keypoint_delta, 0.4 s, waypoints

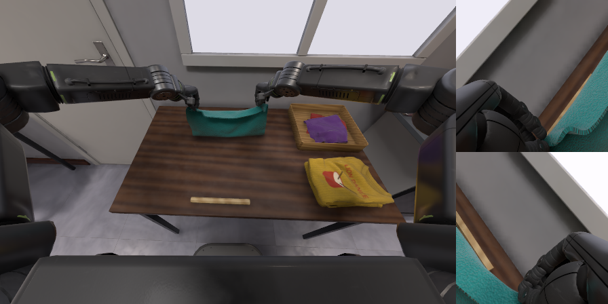R 122 377 510, -5 99 15, -30 -15 94, 0, tips 13 37 103, 17 43 105, 3 46 106, -10 38 102, -24 40 92. L -130 381 495, 4 99 14, -33 15 -93, 2, tips 14 -31 104, 18 -45 106, 4 -47 105, -11 -40 103, -23 -41 92. Base. Head 0 54. Camera 1338, 0 81 59, 100 0 0

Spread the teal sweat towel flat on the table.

R497555452506501482505504482t501516493i500490496m501493497r500500500 L503554453495500486492504478t501480492i498511495m500507497r500500499l500499500 B500500500 E501500
